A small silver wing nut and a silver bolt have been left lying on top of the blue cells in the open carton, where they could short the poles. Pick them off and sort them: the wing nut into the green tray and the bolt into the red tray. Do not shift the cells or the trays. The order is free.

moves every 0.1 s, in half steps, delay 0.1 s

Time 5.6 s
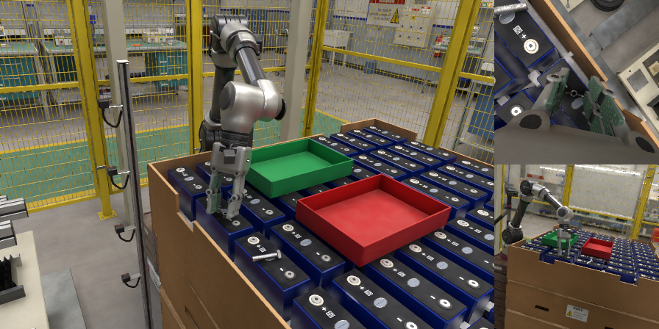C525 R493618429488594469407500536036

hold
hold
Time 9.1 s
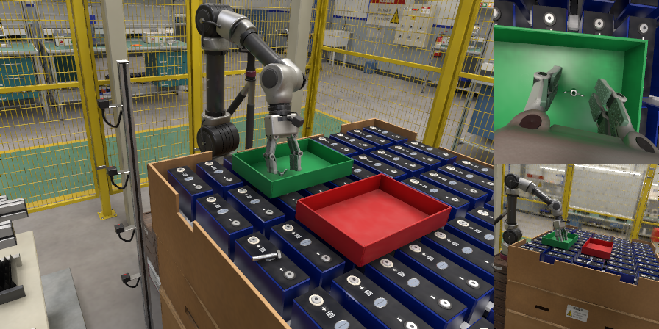C525 R533613483511594468406500467060

R489440478502492506484
R485444452505486507500
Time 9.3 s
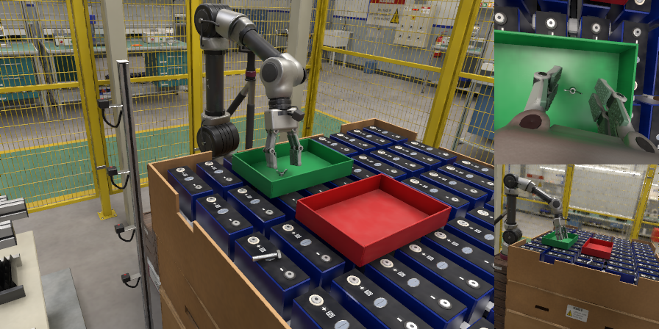C525 R532608482510594469406498465060

R481456432509480509500
R479468419509474509500
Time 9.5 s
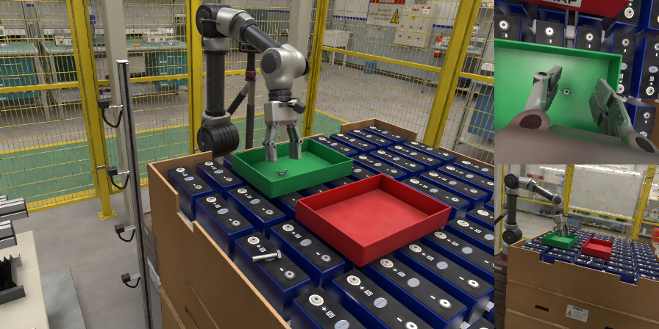C525 R530602475510595472409497459060

R477476416509468509500
R478484415509462506500
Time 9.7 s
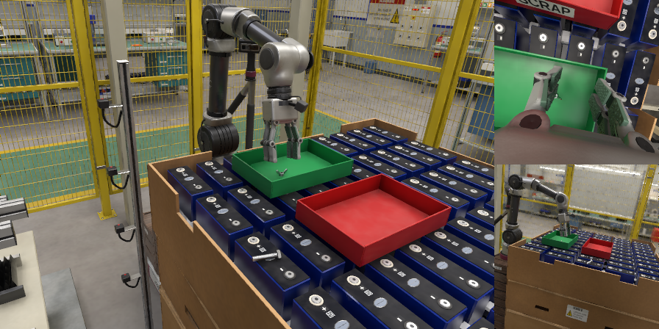C525 R528600466510597476414496450047

R480488414511456502500
R479490412509450499500
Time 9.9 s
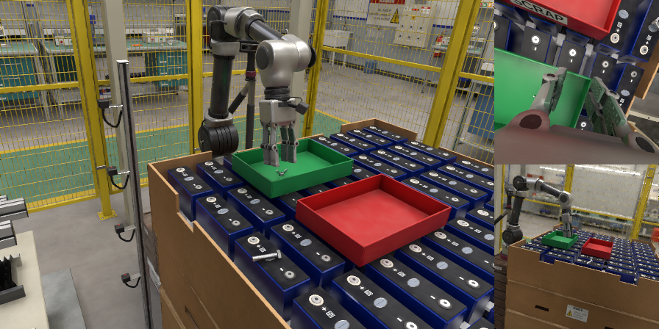C525 R526598457512598482422498437044

R480492414508446494500
R480494414504442492500
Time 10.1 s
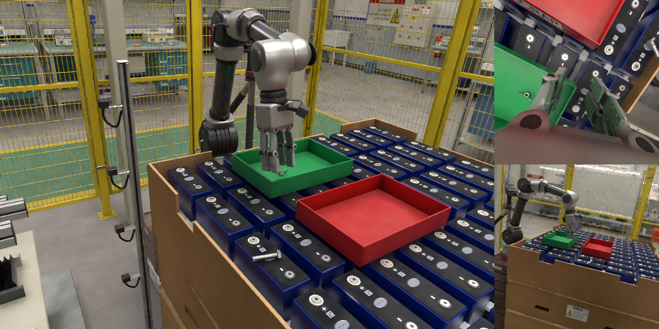C525 R524598447516598489436501423044

R482496412502440489500
R483498414499440488500
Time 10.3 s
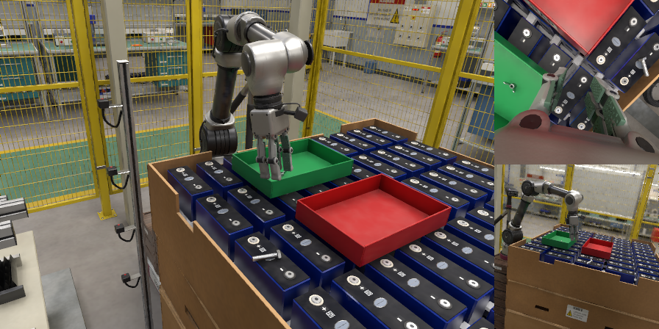C525 R522597437521598495454505411044

R482500412495442486500
R484502413492444486500
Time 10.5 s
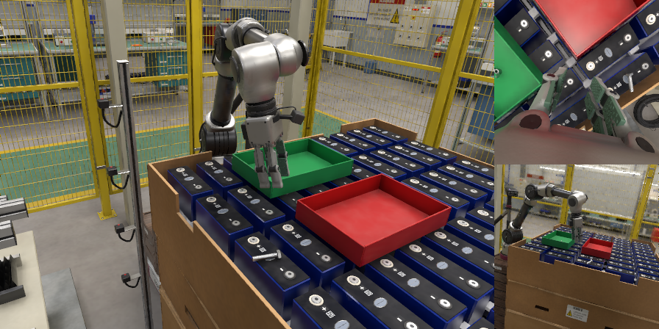C525 R520598428526597500475507403044

R486504412492448486500
R487508413492456489500
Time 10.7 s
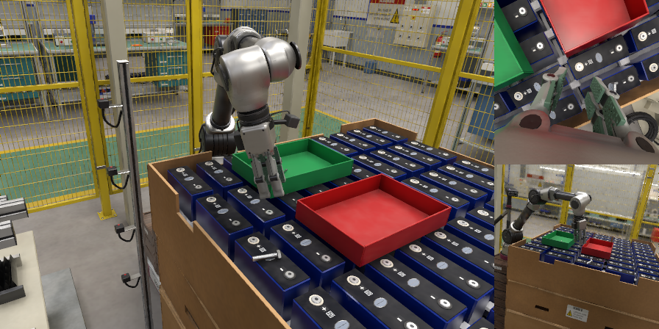C525 R518598418531595504496505400044

R488512418493466490500
R494518430495480493500
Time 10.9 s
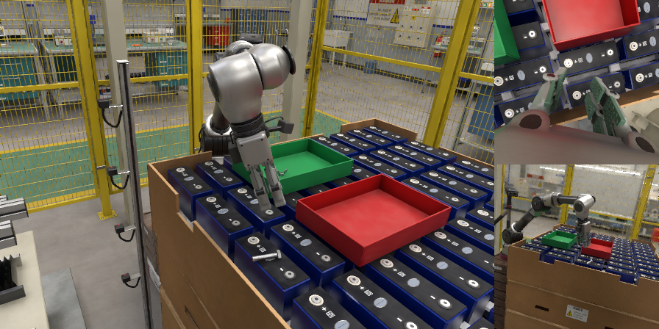C525 R517599408534594506511503401044

R499522447498492497500
R502516472497498500500
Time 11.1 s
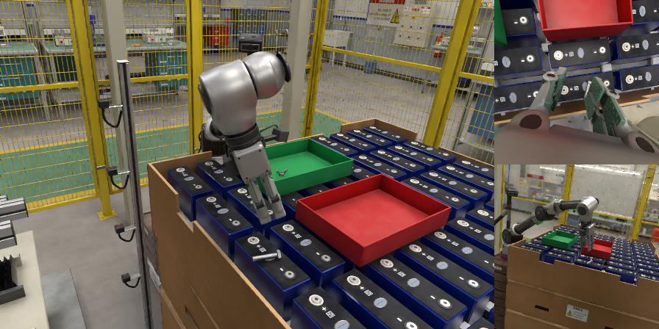C525 R516602401536593508517501402044

hold
hold
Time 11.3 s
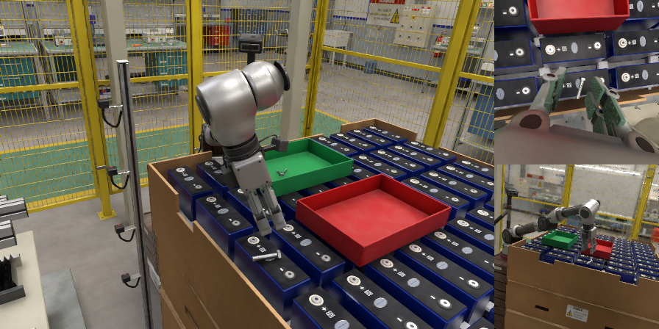C525 R516604398536593507518501402044

hold
R501498504
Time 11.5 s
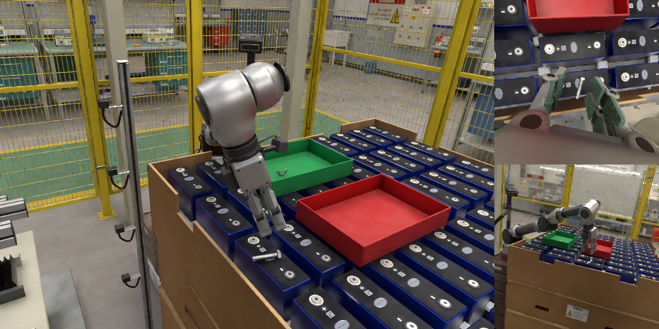C525 R516604398536593507518500402044

hold
hold
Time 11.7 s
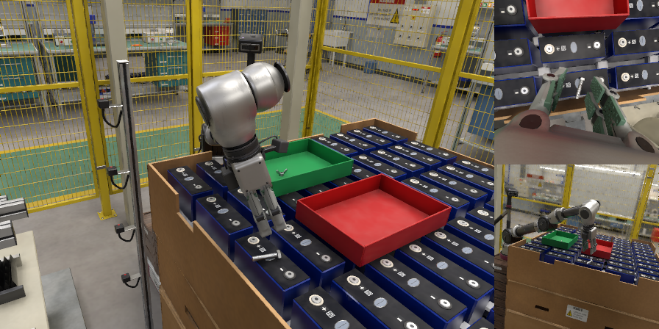C525 R516604398536593507518501402044

hold
R504500502
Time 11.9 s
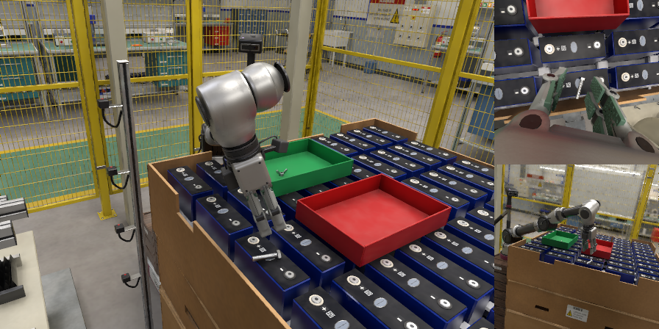C525 R516604398536593507518501402044

R512512499
R520530498502498499500
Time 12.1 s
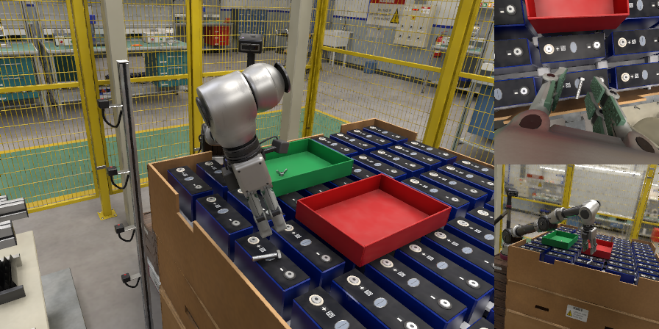C525 R517605398536593507517501402044

R527540496
R530548491499498498500
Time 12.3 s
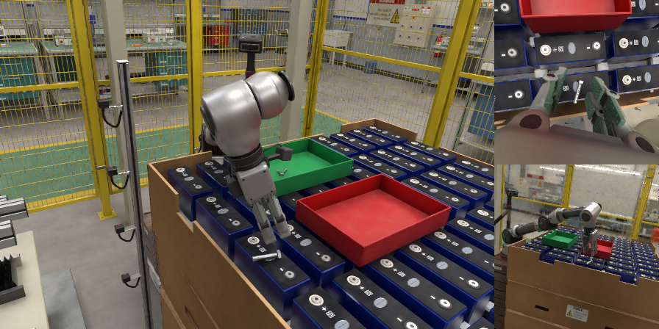C525 R519610397536593508518501402044

R527542493
R520532498
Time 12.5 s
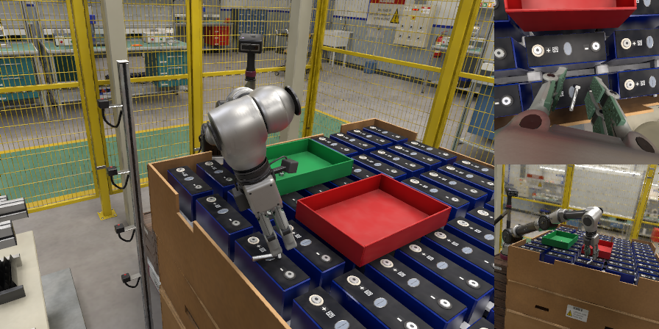C525 R523615396537593508519501402044

R513520501
R510512503
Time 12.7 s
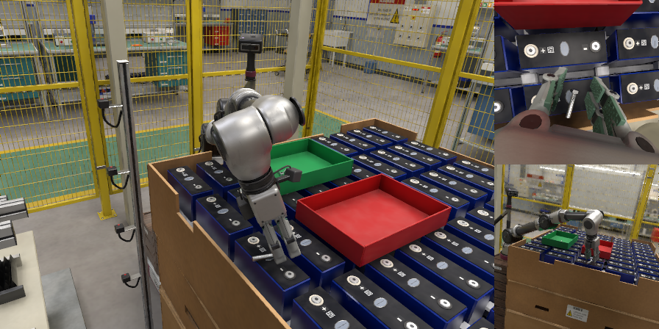C525 R524618396537593508519501402044

R505504504
hold
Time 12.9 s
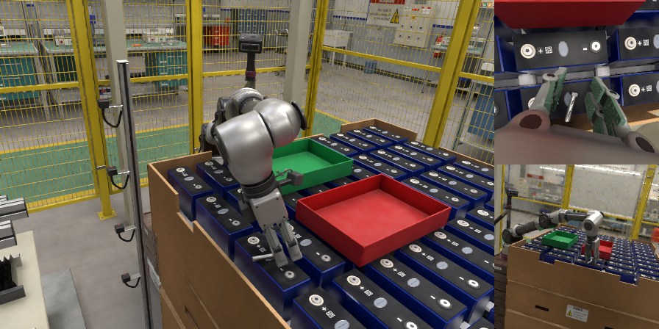C525 R525619396537593508519501402044

hold
R501496502500500500460
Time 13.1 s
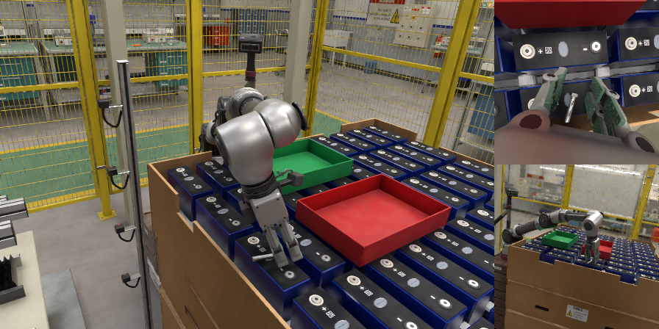C525 R525619396537593508519501402044

R501496502500500500460
R501498504500500500460
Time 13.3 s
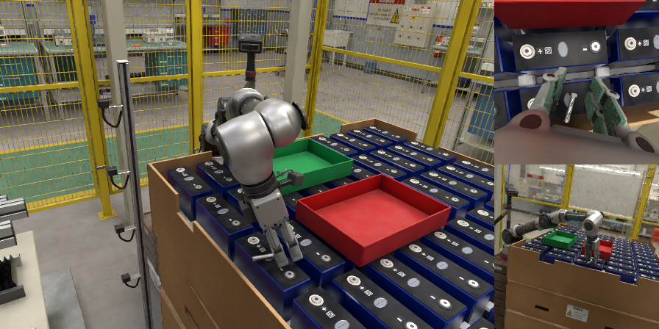C525 R525619395537593508519501402044

hold
R501496504498500501460
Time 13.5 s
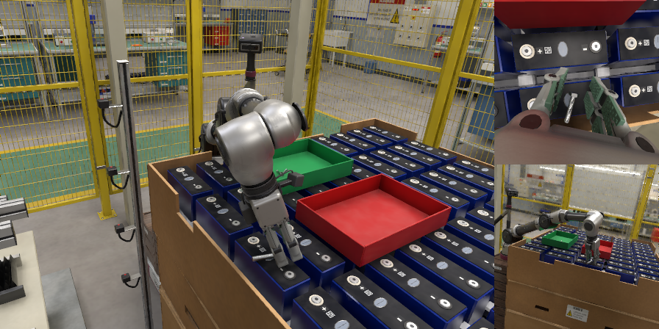C525 R525619396537593508519501402021

hold
hold
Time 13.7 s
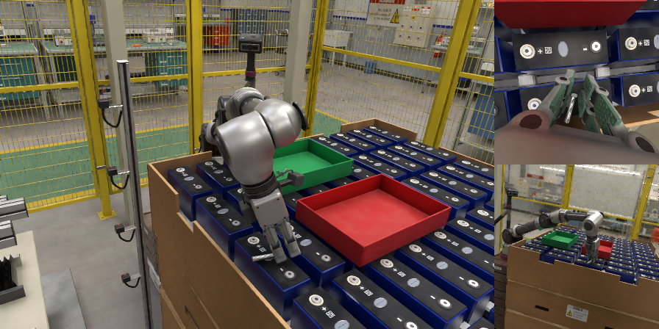C525 R525619396536593507519500402018

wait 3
R500484507
R501468512500502500500
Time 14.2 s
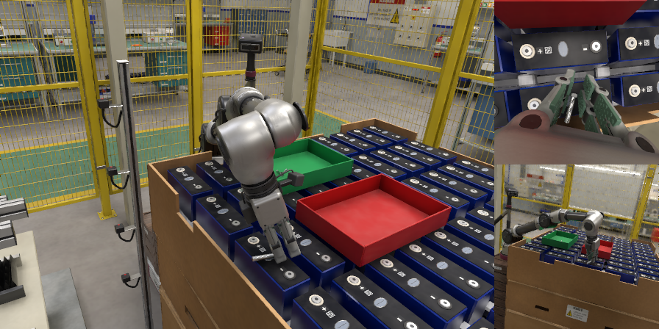C525 R525619396536593507519500402018

R501448519501510502500
R507434524502516503500
